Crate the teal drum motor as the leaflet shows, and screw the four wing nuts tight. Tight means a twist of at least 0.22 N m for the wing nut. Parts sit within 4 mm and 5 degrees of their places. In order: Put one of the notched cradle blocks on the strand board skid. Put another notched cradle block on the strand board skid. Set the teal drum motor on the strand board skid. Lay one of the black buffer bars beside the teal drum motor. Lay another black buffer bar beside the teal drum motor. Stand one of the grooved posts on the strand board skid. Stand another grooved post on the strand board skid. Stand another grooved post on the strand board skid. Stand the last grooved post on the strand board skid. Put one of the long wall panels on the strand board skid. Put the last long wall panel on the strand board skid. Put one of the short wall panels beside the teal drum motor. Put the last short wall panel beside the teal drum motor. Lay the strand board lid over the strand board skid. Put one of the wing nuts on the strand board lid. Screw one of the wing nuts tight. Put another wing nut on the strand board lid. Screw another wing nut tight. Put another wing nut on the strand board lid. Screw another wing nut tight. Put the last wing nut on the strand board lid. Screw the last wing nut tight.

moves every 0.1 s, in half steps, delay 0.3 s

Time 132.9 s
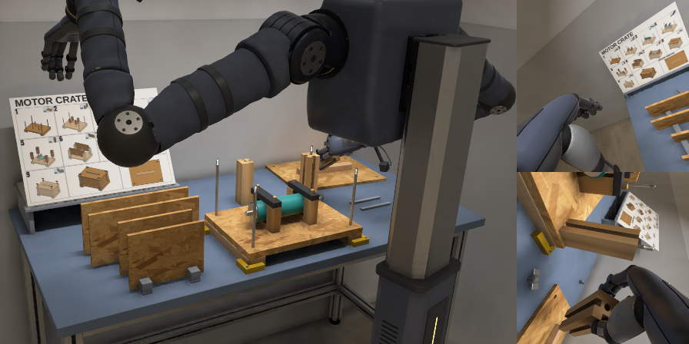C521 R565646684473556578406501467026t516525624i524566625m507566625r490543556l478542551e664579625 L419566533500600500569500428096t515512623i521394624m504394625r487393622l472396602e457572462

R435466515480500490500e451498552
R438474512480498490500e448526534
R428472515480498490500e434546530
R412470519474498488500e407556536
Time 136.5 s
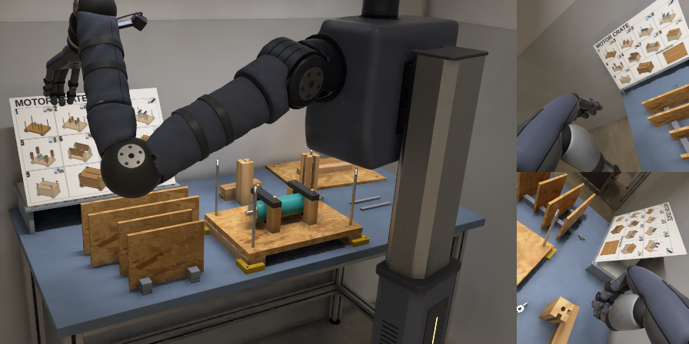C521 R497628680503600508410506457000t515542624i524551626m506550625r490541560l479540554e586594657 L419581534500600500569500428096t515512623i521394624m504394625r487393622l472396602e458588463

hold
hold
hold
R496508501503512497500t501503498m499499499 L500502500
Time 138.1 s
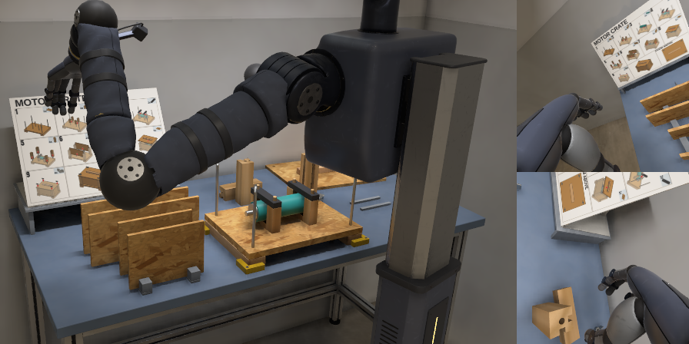C521 R492640681525595519409517538062t515508624i524585625m506586625r490541565l478540559e578603652 L419584534500600500569500428096t515512623i521394624m504394625r487393622l472396602e457590463

R485532502526546498500
R487552500524538497500
R492574500520530498500
R496582501511518499500e473516466
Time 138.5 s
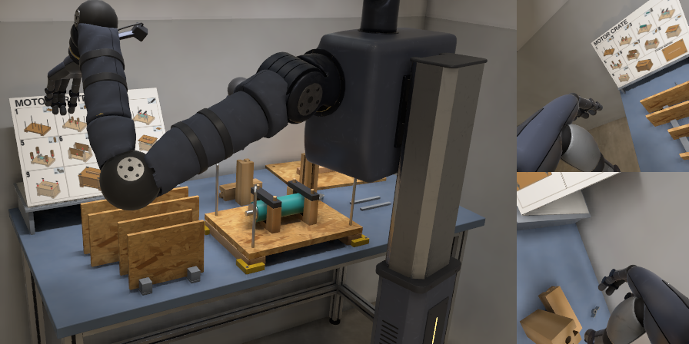C521 R488646682535590524430508571062t515508624i524585625m506586625r490540566l479539560e567605645 L419584534500600500569500428096t515512623i521394624m504394625r487393622l472396602e457590463

R502580501e486514479
R502566501502502501500
R502556501
R501532498
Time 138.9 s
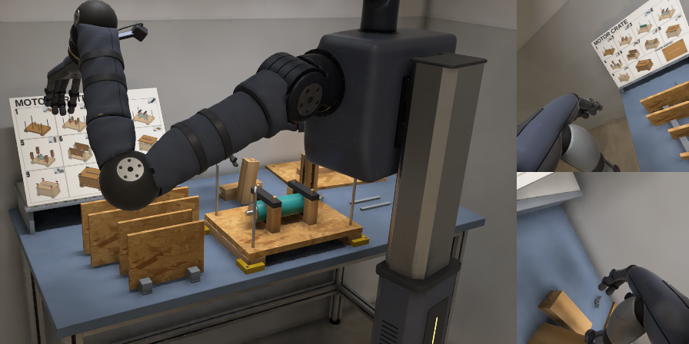C521 R487661682542587527445500583062t515508624i524585625m506586625r490540566l479539560e560609638 L418584534500600500569500428096t515512623i521394624m504394625r487393622l472396602e457590462

R500510500
hold
hold
hold
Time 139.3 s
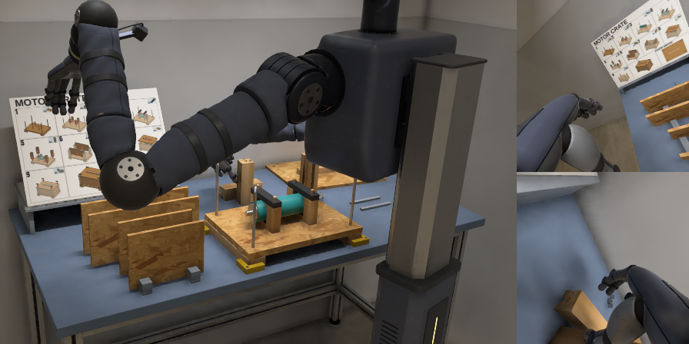C521 R487670682542587527445500584062t515508624i524585625m506586625r490540566l479539560e559610635 L419584534500600500569500428096t515512623i521394624m504394625r487393622l472396602e457590463

hold
R501516498499498502500
R501534498
R503542499
R500540500
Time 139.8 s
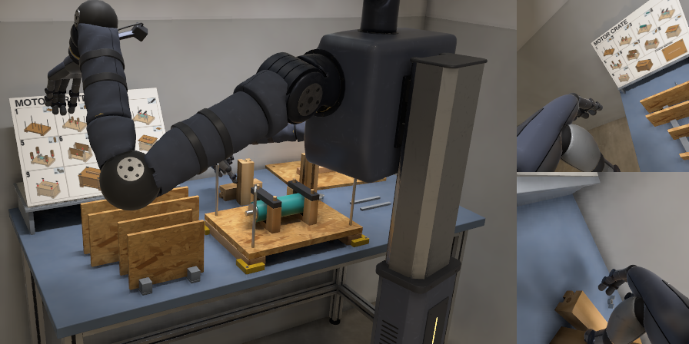C521 R487671682541587528445500583062t515508624i524585625m506586625r490540566l479539560e559611635 L419584534500600500569500428096t515512623i521394624m504394625r487393622l472396602e457590462

R500538500
R500534500
R500520500
hold
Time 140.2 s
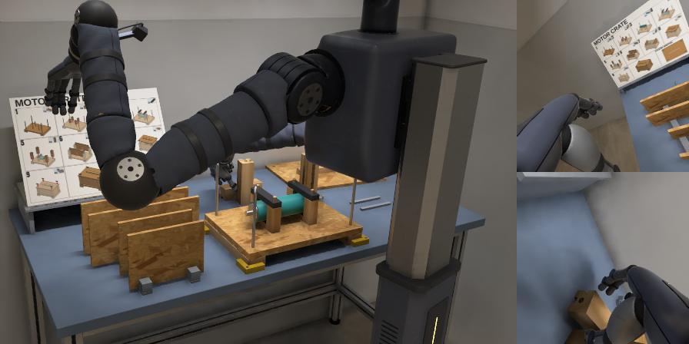C521 R487680682541587527444500583062t515508624i524585625m506586625r490540566l479539560e556612631 L419584534500600500569500428096t515512623i521394624m504394625r487393622l472396602e457590462

hold
hold
R502500501t500505500i500496500m500496500
Rt500506500i500495500m500495500
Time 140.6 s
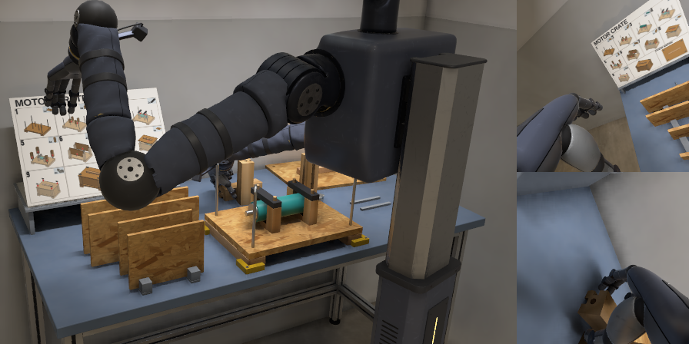C521 R487683682541587528444500583062t515508624i524585625m506586625r490540566l479539560e555612630 L419584534500600500569500428096t515512623i521394624m504394625r487393622l472396602e457590462

Ri500495500m500495500
Rt500504500i500495500m500495500
Rt500504500i500495500m500495500
Rt500504500i500495500m500495500
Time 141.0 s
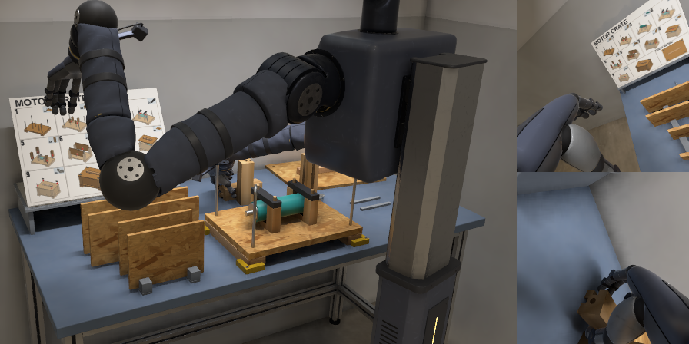C521 R487683682541587528444500583052t515513624i524580625m506581625r490540566l479539560e555612630 L419584534500600500569500428096t515512623i521394624m504394625r487393622l472396602e457590462

Rt500504500i500495500m500495500
Rt500504500i500494500m500496500
Rt500504500i500494500m500496500
Rt499500500i500499500m500496500
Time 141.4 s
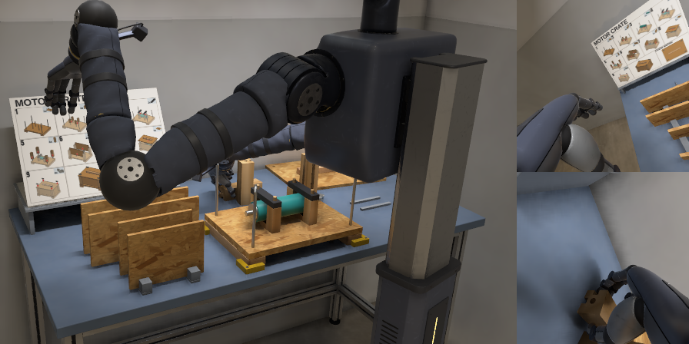C521 R487683682541587528444500583041t515518624i524574626m506575625r490540566l479539560e555612630 L419584534500600500569500428096t515512623i521394624m504394625r487393622l472396602e457590462

Rt500499500m500496500
Rt500504499i499496499m500499499
Rt501514498i499492499m500496499r500500498l500501498
Rt502522496i499489498m500493498r500500497l501500497
R500496500t502523495i499489497m500491497l501500497
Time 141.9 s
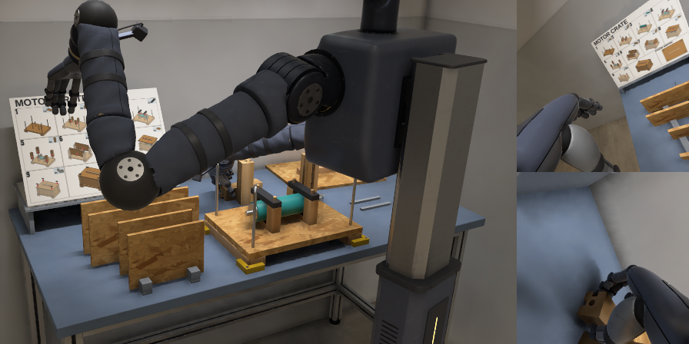C521 R487683682541587528444500583037t515519624i524570625m506571625r490540566l479539560e555612630 L419584534500600500569500428096t515512623i521394624m504394625r487393622l472396602e457590462

R500476500t502523495i498487497m500490497r500500497l501501497
R500450500m499489497r500500497l501500497
R502424501m499488496l500500498
R502404501i499490497r500501497l500500498
R501394503e519474539
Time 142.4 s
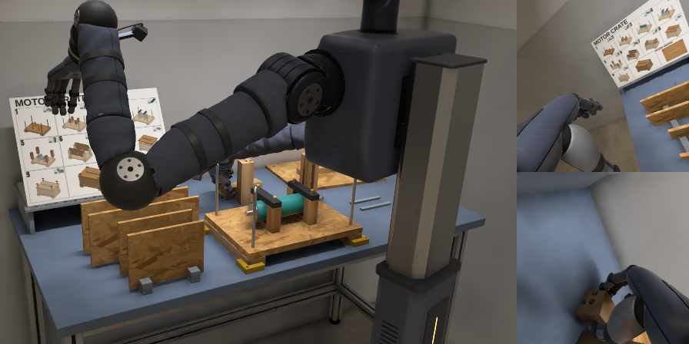C521 R487680682540587528444500583033t515521624i523568625m507571625r490540562l479540556e558612632 L418584534500600500569500428096t515512623i521394624m504394625r487393622l472396602e457590462

R499392502t501522494i500490498r500501497l500501498e512468537
R499394502e505468531
R500400500e501470523
R500420500r500501499l500501499e495474515
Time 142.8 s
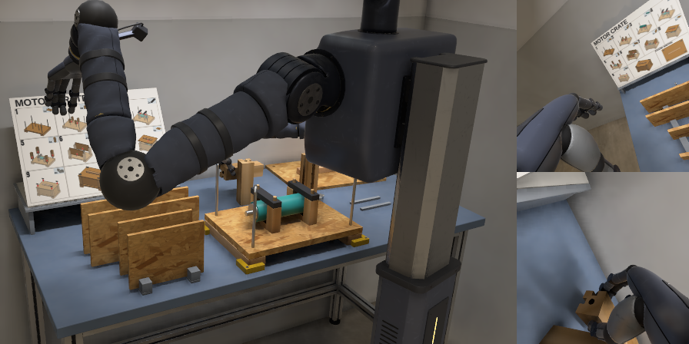C521 R487659682540587528444499583033t516521625i523567625m506571625r490541559l479540553e562607640 L419584534500600500569500428096t515512623i521394624m504394625r487393622l472396602e457590462

R500444500e496478511
R502472501
R500490500r500501499l500501499
hold
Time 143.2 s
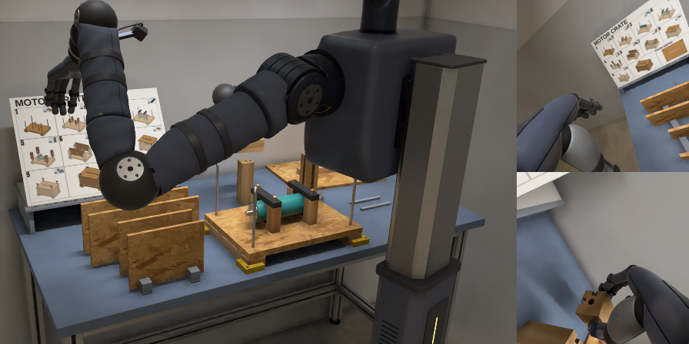C521 R487640682540587528444499583033t516521624i524567625m506571625r490541557l478541552e562602644 L419584534500600500569500428096t515512623i521394624m504394625r487393622l472396602e457590462

hold
B499500500
B491500500
B476500500
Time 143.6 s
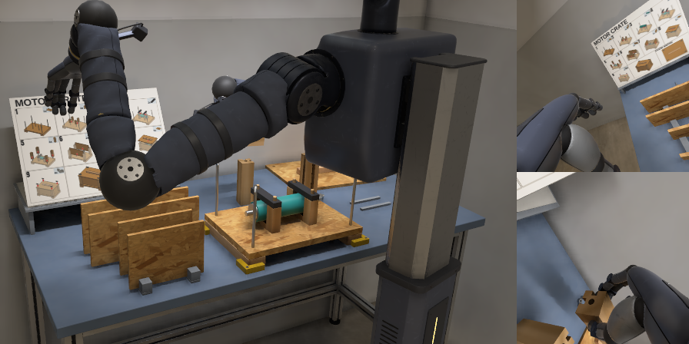C521 R487638682540587528444500583033t516521624i524567625m506571625r490542556l478542551e562601645 L419584534500600500569500428096t515512623i521394624m504394625r487393622l472396602e457590462

B461500500
B453500499
B453500499
B461500500
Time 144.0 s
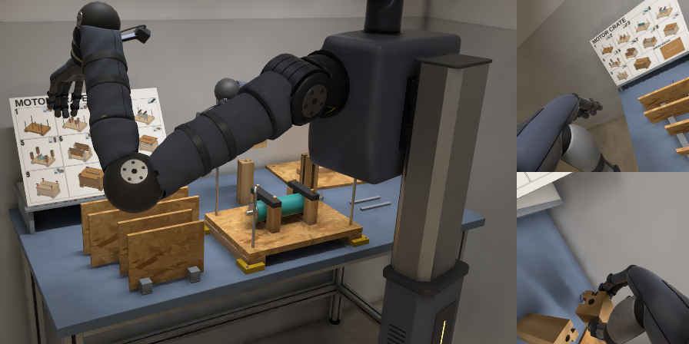C521 R492639677541587527444501583033t516521624i524567625m506571625r490542556l478542551e568601638 L424585528501600499569499428096t515512623i521394624m504394625r487393622l472396602e464590456

B476500500
B492500497
B500500489
B501500475
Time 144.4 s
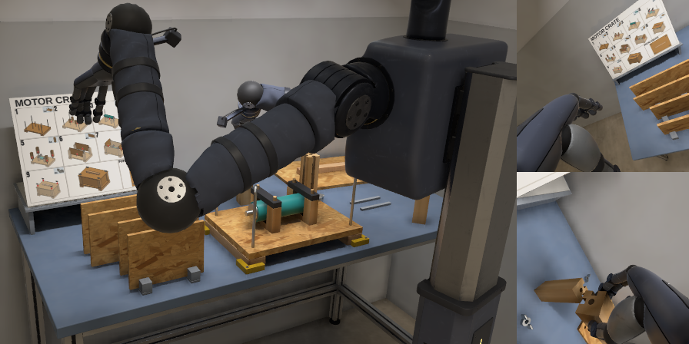C521 R506636662540587528444499583033t516521624i524567625m506571625r490542556l478542551e580601626 L438583514499600501569501428096t515512623i521394624m504394625r487393622l472396602e475590444

R506498502 L504498501 B500500460
L509494499 B500500448
L506496502 B500500439
R501502503 B500500432
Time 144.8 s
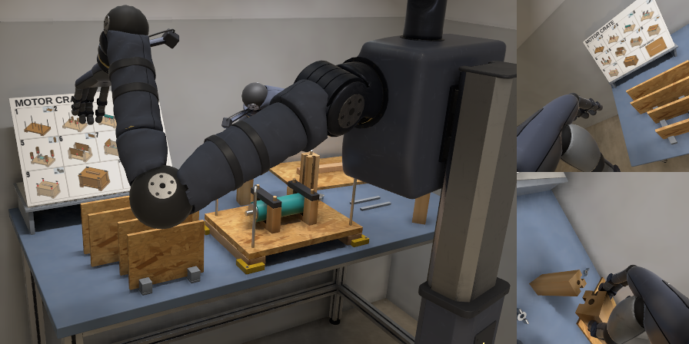C521 R515638669543587525450500587033t516521624i524567625m506571625r490542556l478542551e588601626 L436585526500600500564500423096t515512623i521394624m504394625r487393622l472396602e470590452

L498502506 B500500428
B500500428
B500500431
B500500437
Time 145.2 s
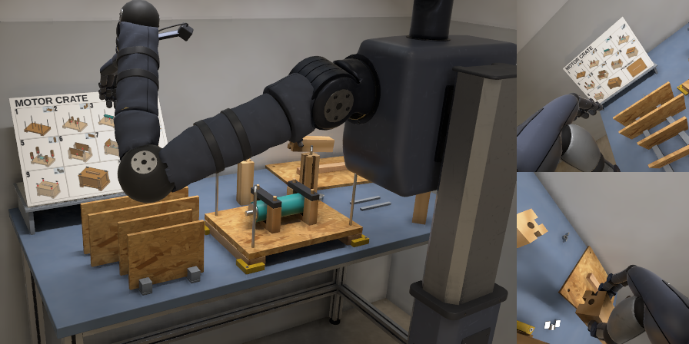C521 R548638681547587516469500595033t516521624i524567625m506571625r490542556l478542551e611602625 L442584557500600500547500412096t515512623i521394624m504394625r487393622l472396602e460590477

B500500446
L497500497 B500500458
B500500472
R497498497 B500500487
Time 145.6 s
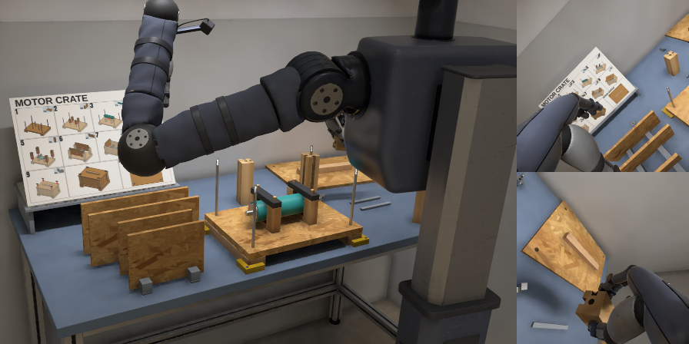C521 R582638686548587506487500599033t516521624i524567625m506571625r490542556l478542551e631602619 L454584585500600500529500404096t515512623i521394624m504394625r487393622l472396602e455590503

R494498498 L497500495
hold
hold
hold
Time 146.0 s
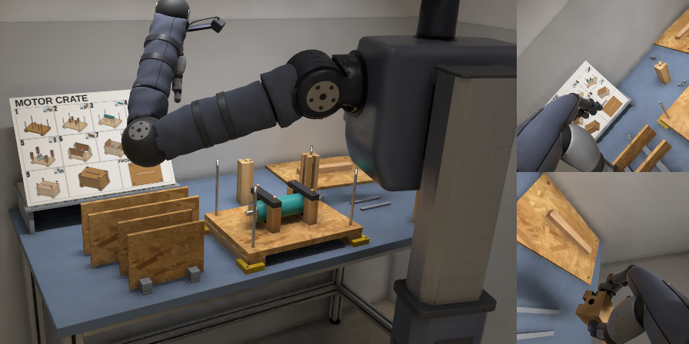C521 R590638686549587504493500600033t516521624i524567625m506571625r490542556l478542551e637602617 L457584591500600500524500403096t515512623i521394624m504394625r487393622l472396602e455590510

hold
R503498499
hold
hold
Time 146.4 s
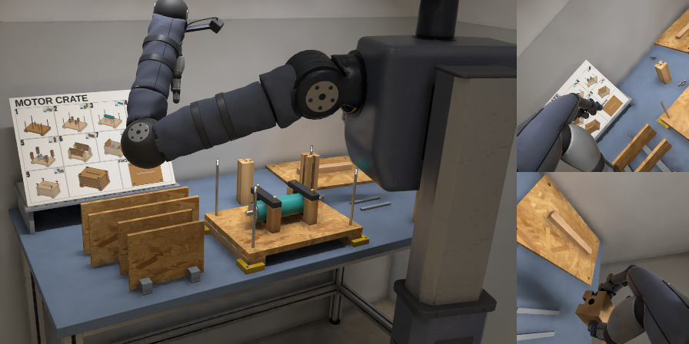C521 R590638686549587504492500600033t516521624i524567625m506571625r490542556l478542551e636601617 L457584591500600500524500403096t515512623i521394624m504394625r487393622l472396602e455590510

hold
R498488480495498511500
R496474459488496524500
R494460439482492536500
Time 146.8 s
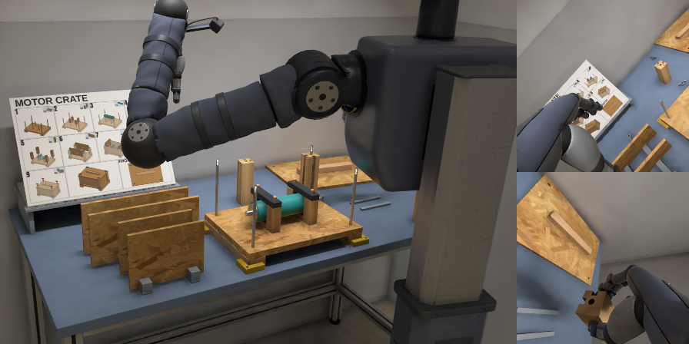C521 R590638686549587504492500600033t516521624i524567625m506571625r490542556l478542551e636601617 L457584591500600500524500403096t515512623i521394624m504394625r487393622l472396602e455590510

R494450425478490545500
R494446419476488549500
R492448418476488549500i499492498
R490450417478490550500
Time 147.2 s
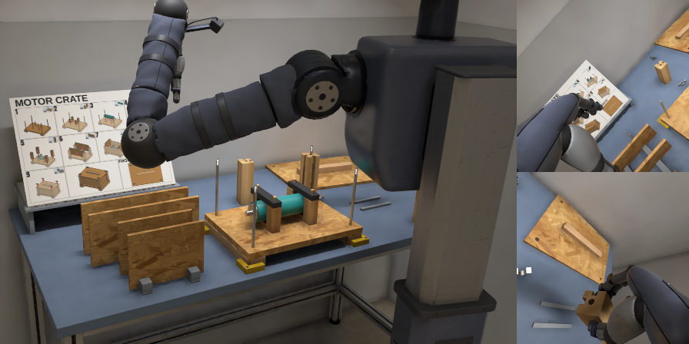C521 R587630674525597495486509599033t516521624i524567625m506571625r490542556l478542551e646606614 L457584591500600500524500403096t515512623i521394624m504394625r487393622l472396602e455590510

R490450417480490550500
R492450418480488552500e532536464
R490452417482488553500
R490452417483490553500
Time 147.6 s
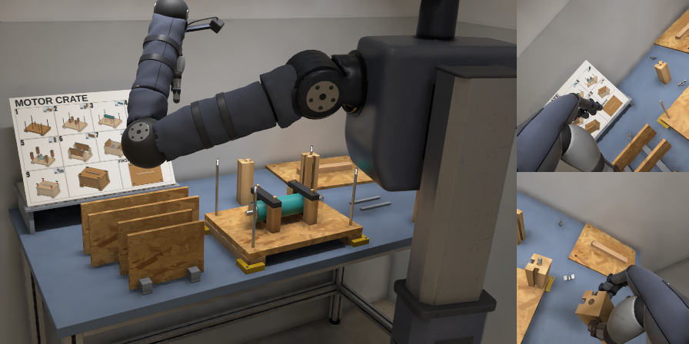C521 R584619655489598481473515595033t515521624i524567625m506571625r490542556l478542551e654613608 L457584591500600500524500403096t515512623i521394624m504394625r487393622l472396602e455590510

R490454417483490553500
R488454417485490554500
R488454417485492554500
R490458417487492555500
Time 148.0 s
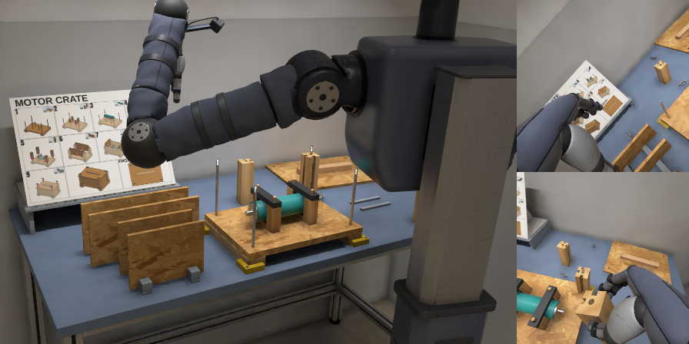C521 R581609637455583468460513591033t515521624i524567625m506571625r490542556l478542551e659622597 L457584591500600500524500403096t515512623i521394624m504394625r487393622l472396602e455590510

R490466424488492551500
R493498448493496536500
R496528474497498518500
R497528491
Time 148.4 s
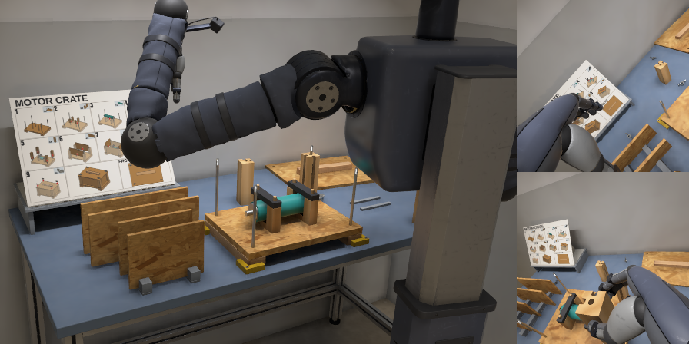C521 R577599619429557459451503587033t515521624i524567625m506571625r490542556l478542551e659634580 L457584591500600500524500403096t515512623i521394624m504394625r487393622l472396602e455590510

hold
hold
hold
R504506501501502496500
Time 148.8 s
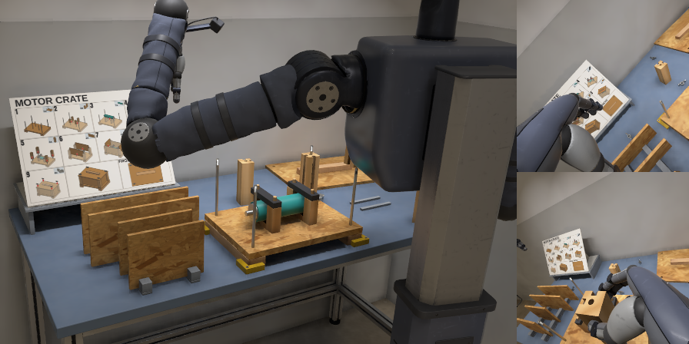C521 R576603616425550457451500587033t515521624i524567625m506571625r490542556l478542551e659637571 L457584591500600500524500403096t515512623i521394624m504394625r487393622l472396602e455590510

R507510504502504492500
R505508504
hold
hold
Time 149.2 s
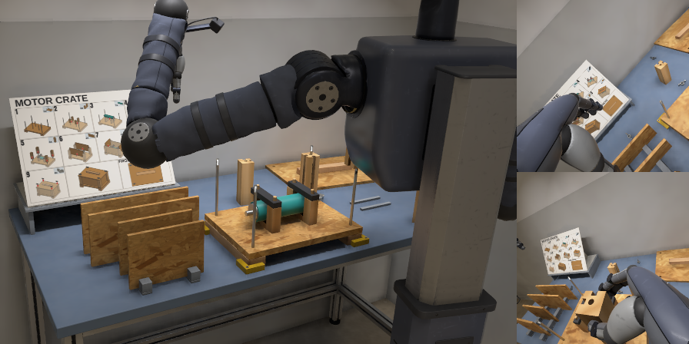C521 R577604616426553459452501588033t515521624i524567625m506571625r490542556l478542551e660637571 L457584591500600500524500403096t515512623i521394624m504394625r487393622l472396602e455590510

hold
R501502498
R501506498501500498500
R500508500
R500508500e494502492
